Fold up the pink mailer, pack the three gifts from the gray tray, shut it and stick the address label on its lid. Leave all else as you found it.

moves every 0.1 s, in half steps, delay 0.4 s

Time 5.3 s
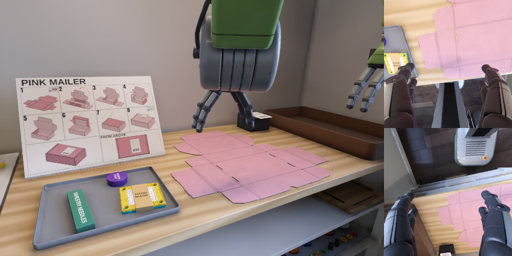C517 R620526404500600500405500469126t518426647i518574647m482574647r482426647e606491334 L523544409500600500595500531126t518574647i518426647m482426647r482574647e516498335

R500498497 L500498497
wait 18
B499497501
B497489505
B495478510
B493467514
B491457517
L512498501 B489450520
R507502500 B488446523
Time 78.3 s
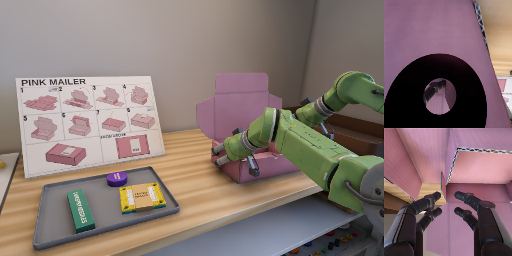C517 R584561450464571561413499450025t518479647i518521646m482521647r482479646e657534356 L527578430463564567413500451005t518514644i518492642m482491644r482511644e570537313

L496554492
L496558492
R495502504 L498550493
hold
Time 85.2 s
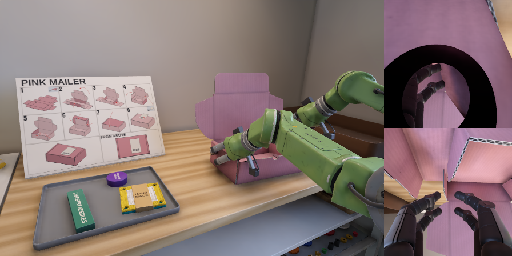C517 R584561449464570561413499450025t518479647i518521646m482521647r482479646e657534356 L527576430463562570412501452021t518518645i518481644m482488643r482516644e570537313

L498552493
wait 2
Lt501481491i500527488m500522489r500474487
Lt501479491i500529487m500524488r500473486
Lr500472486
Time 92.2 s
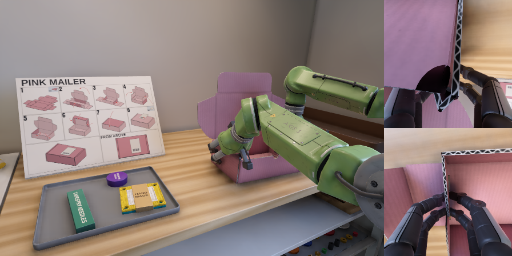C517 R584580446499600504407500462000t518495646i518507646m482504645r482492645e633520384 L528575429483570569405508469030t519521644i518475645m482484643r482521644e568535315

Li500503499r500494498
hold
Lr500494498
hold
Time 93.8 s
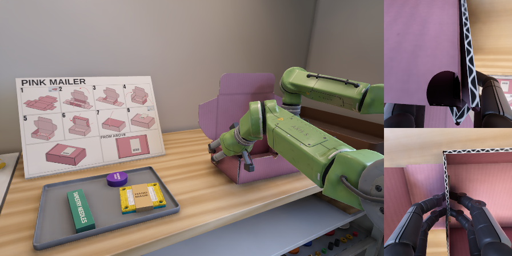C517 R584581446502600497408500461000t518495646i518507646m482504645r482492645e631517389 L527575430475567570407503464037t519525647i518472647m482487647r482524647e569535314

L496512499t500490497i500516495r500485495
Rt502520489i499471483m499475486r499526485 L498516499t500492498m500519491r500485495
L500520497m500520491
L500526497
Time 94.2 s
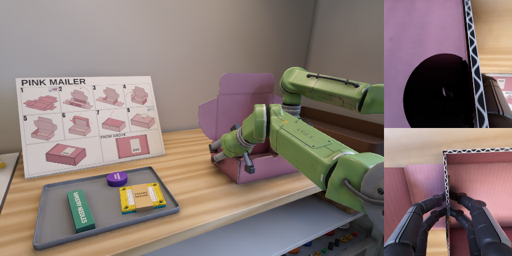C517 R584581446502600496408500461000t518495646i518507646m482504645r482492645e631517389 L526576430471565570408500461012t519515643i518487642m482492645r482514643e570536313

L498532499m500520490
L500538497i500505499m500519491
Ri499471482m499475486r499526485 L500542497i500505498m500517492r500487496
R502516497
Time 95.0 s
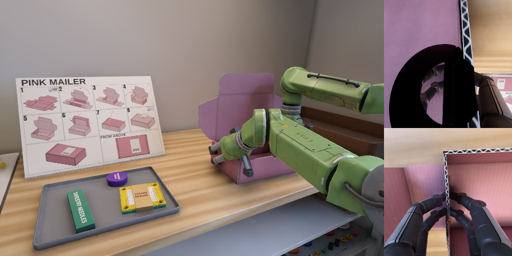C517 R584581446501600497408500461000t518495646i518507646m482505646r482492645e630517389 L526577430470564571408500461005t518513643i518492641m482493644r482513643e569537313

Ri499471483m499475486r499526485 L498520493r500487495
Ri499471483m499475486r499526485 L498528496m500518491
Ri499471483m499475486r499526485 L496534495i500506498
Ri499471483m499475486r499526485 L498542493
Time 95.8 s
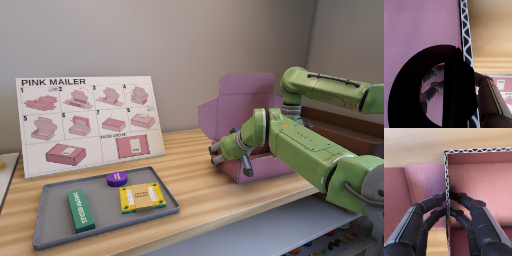C517 R584581446501600497408500461000t518495646i518507646m482505646r482492645e631517389 L526577430470564571408500461005t518513644i518492642m482493645r482512644e569537313

R501516496497500498500i499471483m499475486r499526485
Ri499471483m499475486r499526485
Ri499471483m499475486r499526485
Ri499471483m499475486r499526485
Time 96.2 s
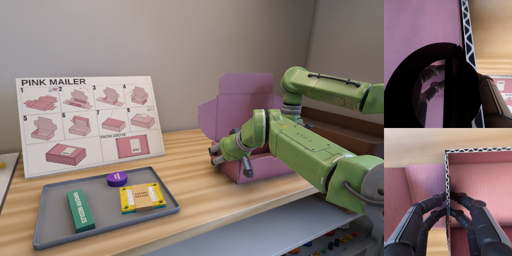C517 R584581446501600497408500461000t518495646i518507646m482505646r482492645e630517389 L526578430470565570408500460005t518513644i518492642m482493645r482513644e569537314

Ri499471483m499475486r499526485
R501514496t501517490i498474485m498478488r498523487 L495546494t500495498i500504498m500517492r500489495
R501510496498500499500t501516492i498476487m498481490r498521489 L498522493t500496499i500503499m500516493r500490496
R502504497t501515492i498478488m498482491r498519490 L499508494t500498499i500502499m500508497r500495498
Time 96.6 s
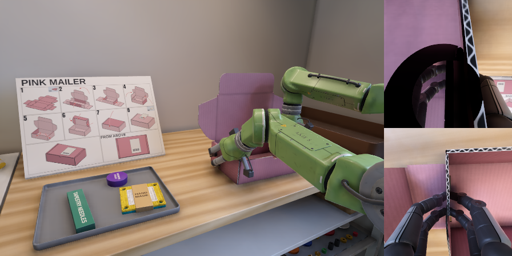C517 R584581446501600497408500461000t518495646i518507646m482505646r482492645e631517389 L526579430470566569408500460005t518513644i518492642m482493645r482513644e569536314

R502500497500500500500t501514493i498479489m498483492r498518491 L499506494t500500499i500501500m500501500r500499500
R502498497t501507497i499489495m499491496r499509496 L499504494t500501500i500499500m500499500r500501500
Rt500501500i500499500m500499500r500501500 L499502494t500501500i500499500r500501500
Rt500499500i500501500m500501500r500499500 L500494497t500502500i500498500m500499499r500502500
Rt500499500m500501500 L501484498t500503500i500498500m500498499r500502500
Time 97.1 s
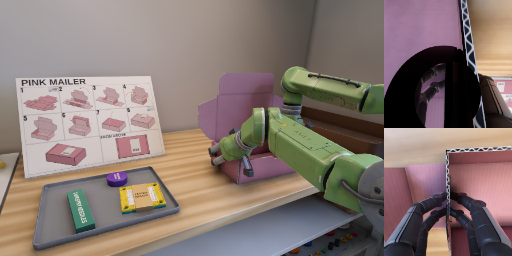C517 R584581447501600496408500462000t518495646i518508646m482505646r482492646e631517388 L526579430470566569408500460006t518513644i518491642m482492645r482513644e569536314

R500488497t500498499i500501499m500502499r500499499 L501462498492500497500t500507501i500492502m500489500r500507501
R501464498t500498499i500502499m500502499r500498499 L504432495471500489500t500507502i500490503m500486501r500507502
R501446498t500490500i500508500m500510500r500491500 L505418494454500481500i500490503r500506502
R501442498t500488500i500511500m500513500r500488500 L504418495449500478500t500503501i500493502m500494501r500504501
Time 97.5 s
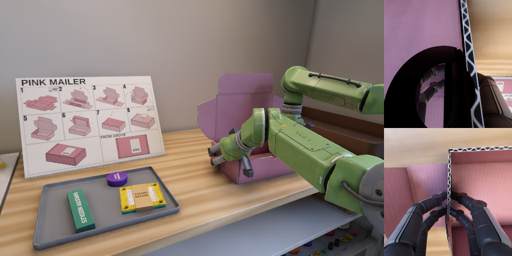C517 R584580446501600497408500462001t518493647i518510647m482506647r482489646e632518388 L526578429470565569408500460011t518516644i518489643m482490645r482515644e570536313

R507438498502500501500t500495500i500504500m500506501r500495501 L511428498451502476500t500502501
R520428497506500505500t500495500i500506500m500507501r500493501 L525442503453504473500
R543440499512498511500t500495500i500505500m500506500 L547460510460504470500
R574470504514498518500m500505500r500498500 L573480516469504468500i500499500
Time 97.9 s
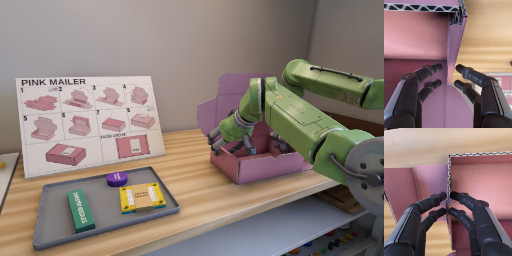C517 R584572446501600497408500461012t518486646i518514646m482512646r482484646e632513388 L526564428477582552408500460028t518523646i518479646m482477646r482522646e565526326

R593498511510498517500t500498500 L585504520478506466500
R596514518503498512500e547528480 L582526520482506470500
R571524518498500506500e528524496 L557552514488504479500e498492526
R533534509 L524580508495502489500
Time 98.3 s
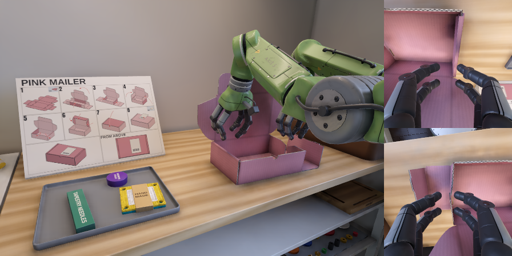C517 R590559447494600504408496460028t518478646i518522646m482521646r482476647e640513381 L534554429497597525408507461032t518524646i518476646m482476646r482524646e560512344

R504538501 L504594501501500496500
R496540495 L499600494
R496528495t500504500i500495500m500495500r500505500 L499580494t500499500i500502500m500502500r500498500
R500512497 L500550497t500495498i500507498m500508498r500493498
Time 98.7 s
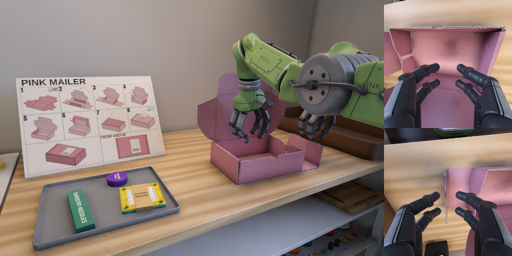C517 R608563451486599506409489460030t518477646i518523646m482522647r482477646e647518378 L549562433516598514409520463033t518524646i518476646m482476646r482524646e560510350

R501502498t500504500m500495500 L500528497t500499500i500502500m500502500r500498500
Rt500504500i500495500m500495500r500505500 L502528497t500497500i500506499m500506499r500494499
Rt500504500i500495500m500495500 L504530498t500503502i500497501m500497501r500503501
Rt500504500i500495500m500495500r500505500 Lt500506504i500497501r500503501
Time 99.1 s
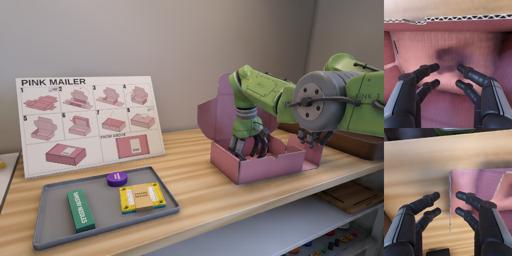C517 R607570450487599505409490460028t518478646i518522646m482522647r482478646e648521378 L549580433517598514410521463032t518524646i518476646m482476646r482524646e560516350

Rt500504500i500495500m500495500r500505500 L507528498t500508505m500496501
Rt500504500i500495500m500495500r500505500 Lt500509505r500504501
Rt500504500i500495500m500495500r500505500 Lt499510505r500504501
Rt500504500i500495500m500495500r500505500 Lt499511505r500504501
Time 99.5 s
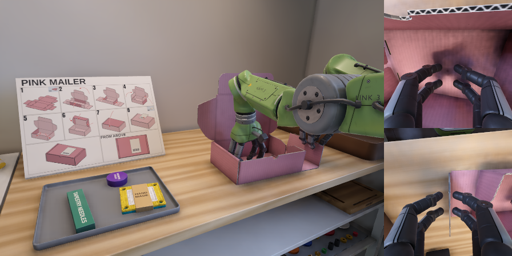C517 R607570450486599506409490460015t518484646i518515646m482514647r482484646e647521378 L548582433516598514409520463022t519517643i518480646m482480646r482519645e559517351

Rt500504500i500495500m500495500r500505500 Lt499512506r500504501
Rt500504500i500495500m500496500r500501500 Lt499513506
R491492499502500497500t500501500i500498499m500497499r500503499 Lt498513506r500503501
R476476492504500491500t500504498i500492496m500491496r500509496 Lt498514505r500502501
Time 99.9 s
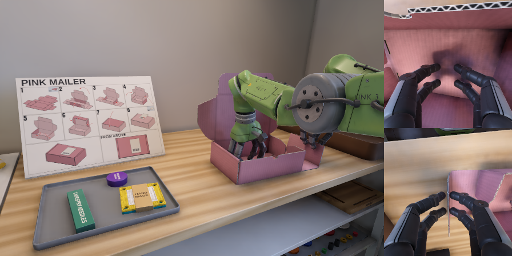C517 R607570450486599506409490460004t518489646i518510647m482509647r482490647e647521378 L548582433515598514409519463025t519518644i518477646m482478647r482521646e559516351

R465464487505502486500t500509495i500486492m500485492r500516492 Lt498515505r500500501e503524490
R459462485506502485500t500511494i500484492m500483491r500518491 Lt498515505
R456464485506502482500 Lt498516505r500499500
R455468484506502482500m500483491r500516493 Lt498517505
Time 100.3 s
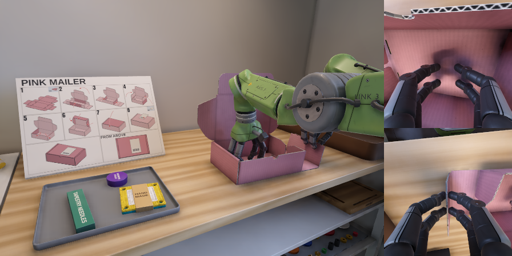C517 R606568449488599507409492460000t518491647i518508647m482507647r482491647e646520378 L549582433515598513409519462026t519519645i518477646m482478647r482524647e559516351

R453472483506502485500r500515493 Lt498517505
R451476482505502486500 Lt498518505
R449480482505502486500 Lt498518505
R449484482504502488500
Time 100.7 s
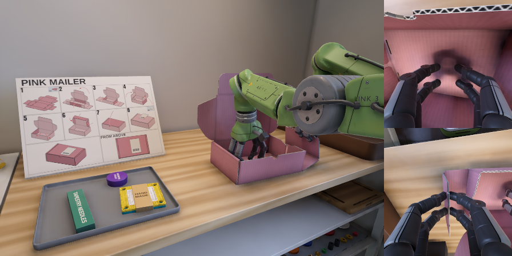C517 R599561446499599512408504461000t518492646i518506646m482507647r482493646e642517378 L549581433515598513409519462026t519520646i518477646m482478647r482524647e559517351

R459488485504502491500t500505498i500492497m500490496r500507497
Rt500500501i500499500m500499500r500500501
R494502501t500499500i500501500m500500499r500499500 Lt498518504
R500502503499500502500t500499500i500501499m500501499r500498500
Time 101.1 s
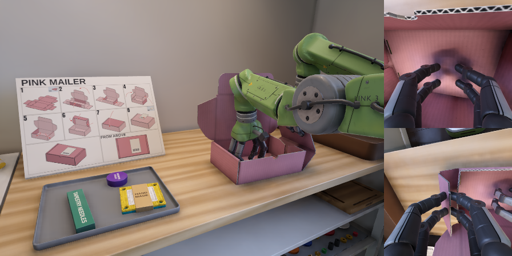C517 R589556442511598516409516463000t518492646i518506646m482508647r482494646e634512379 L549581433515598513409519462027t519520646i518477646m482478647r482524647e559517351

Rt500498499i500502499m500501499r500498499
Rt500498499i500502499m500502499r500497499 Lt498518505
Rt500491500i500510500m500509499r500491500 Lt498518505
R498502503t500489500i500511500m500511499r500489500
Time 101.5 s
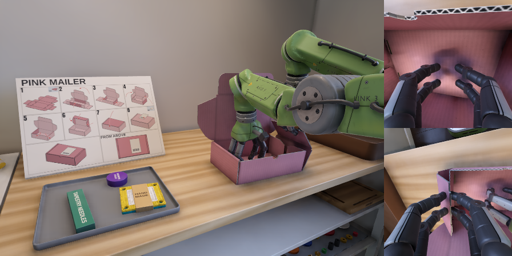C517 R584554440516597518409521464002t518490647i518508647m482510648r482493647e630510379 L549581433515598513409519462027t518520646i518477646m482478647r482524647e559517351

Rt500493501m500508500r500491501
Ri500505500
hold
hold
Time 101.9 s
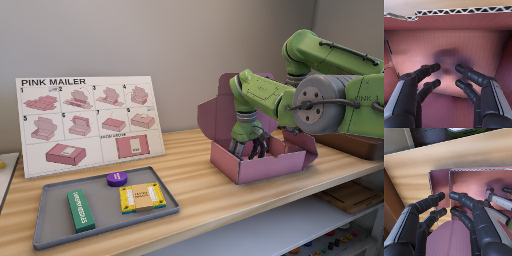C517 R584554440515597518409521464010t518486646i518511646m482513647r482489646e631510379 L549581433515598513410519462027t518521645i518477646m482478647r482524647e559517351

Rr500499500
hold
R500494503
R505482506 Lt499518505
R518474513495498511500t500495500i500505500m500505500r500494500
R534474525489496532500t500491500i500509500m500509500r500491500
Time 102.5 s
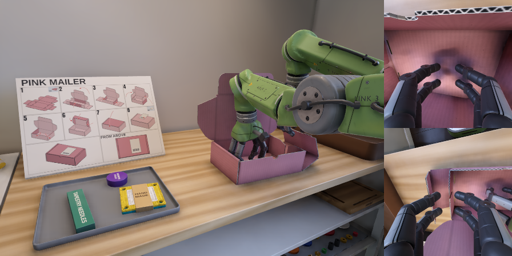C517 R584554440515597518409521464026t518479647i518521646m482521647r482480647e630510379 L549581433515598513410519462027t518521645i518477646m482478647r482524647e559517351

R545482533486494547500
R549490538483494550500
R549502541483492550500
R548512543483492550500
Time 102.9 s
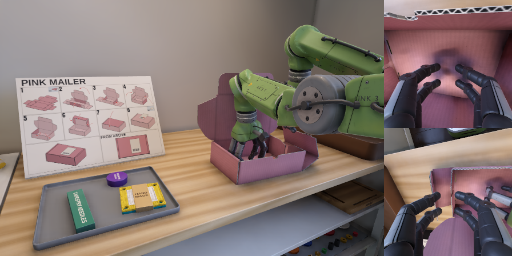C517 R587550442508598516408514462031t518476647i518523646m482523647r482476647e635509379 L549582433516598513410520462027t519520645i518477646m482478647r482524647e559517351

R548520543483492550500
R548522543483492550500
R544536542482492549500
R532560538483492547500
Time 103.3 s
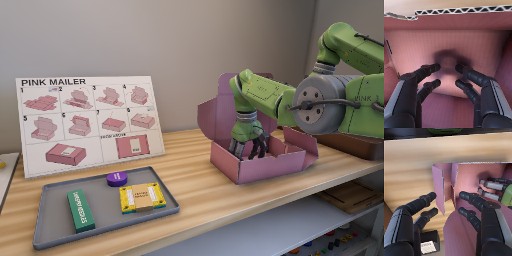C517 R597548449471596503413475458044t518470647i518530646m482530647r482470647e647511382 L549581433515598513409519462028t519521645i518477646m482478647r482523647e559517351

R516582532484492543500
R505600524484494538500 Lt498518505
R498582513490496527500
R496540505496500512500
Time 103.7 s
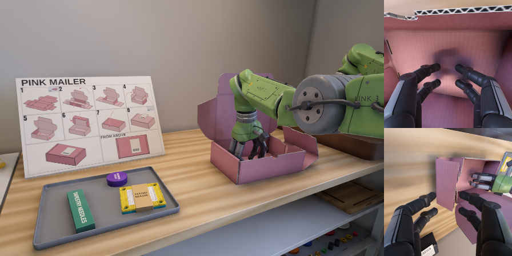C517 R605553457441580489429443459044t518470647i518530646m482530647r482470647e653513389 L549581433515598513409519462028t518521645i518477646m482478647r482523647e559517351

hold
R496502499
hold
R488506499500500500500
